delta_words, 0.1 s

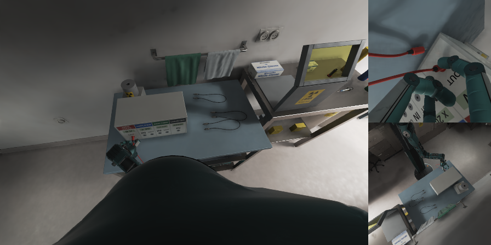R -314 788 321, -12 65 75, -11 -76 64, 35, tips 0 29 104, 21 12 152, -21 12 151. Base. Camera 842, 0 86 51, 100 0 0

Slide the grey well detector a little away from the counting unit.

R right 0 close 1t500501502i500501501m500500501 B500500500
